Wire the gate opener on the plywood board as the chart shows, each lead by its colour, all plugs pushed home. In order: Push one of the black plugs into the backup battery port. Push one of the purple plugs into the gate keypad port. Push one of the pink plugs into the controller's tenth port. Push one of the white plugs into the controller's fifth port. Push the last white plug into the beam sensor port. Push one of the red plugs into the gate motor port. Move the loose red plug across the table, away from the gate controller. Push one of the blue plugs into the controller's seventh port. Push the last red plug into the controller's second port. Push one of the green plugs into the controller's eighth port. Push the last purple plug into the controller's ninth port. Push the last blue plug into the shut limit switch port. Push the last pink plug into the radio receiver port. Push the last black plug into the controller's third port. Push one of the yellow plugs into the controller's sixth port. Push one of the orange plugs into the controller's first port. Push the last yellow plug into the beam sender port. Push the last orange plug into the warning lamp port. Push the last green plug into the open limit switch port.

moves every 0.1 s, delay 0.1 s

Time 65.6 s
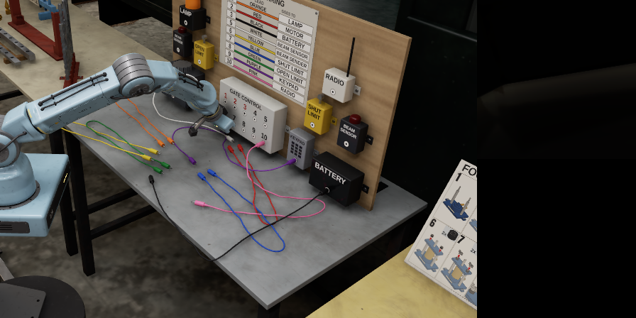C532 R502744677542584535564500423000e437660604

R483505485496500505500
R482505483495500506500e500494488
R482504484495500507500
R486504487496500505500
R491503492497500503500
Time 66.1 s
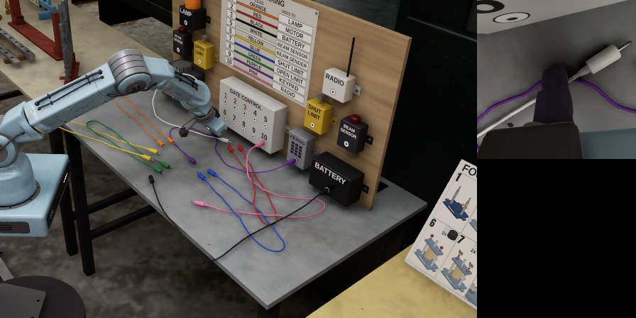C532 R494745670535589530564500423000e435656599

R496499496
R500495500
R501494501
hold
hold
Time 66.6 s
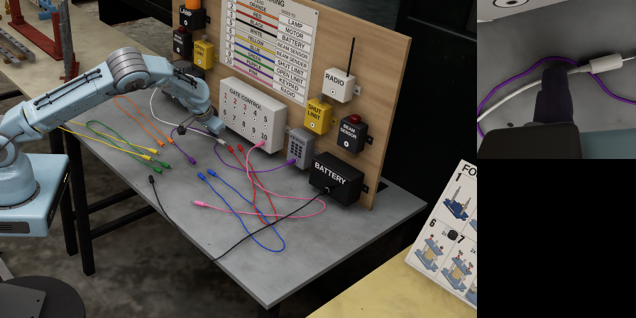C532 R493743669534590528564500423000e435655599

hold
R498493498500501500500
R496486495500505500500
R495484494499514501500
R496486495499523502500
